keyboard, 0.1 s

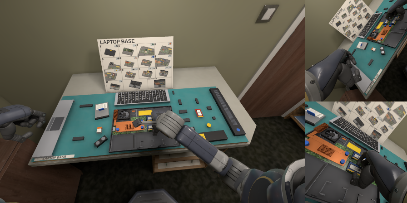R 5 558 315, -14 99 -3, -6 2 100, 15, tips 17 26 107, 17 67 108, 7 45 62, -10 43 56, -22 41 51. L -383 389 205, 0 100 0, -34 0 -94, 7, tips 18 -31 106, 18 -63 108, 6 -44 74, -10 -40 66, -21 -39 60. Base. Camera 1431, 0 76 65, 100 0 0

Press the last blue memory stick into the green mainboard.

R> f2 x15 thumb 0 1 0
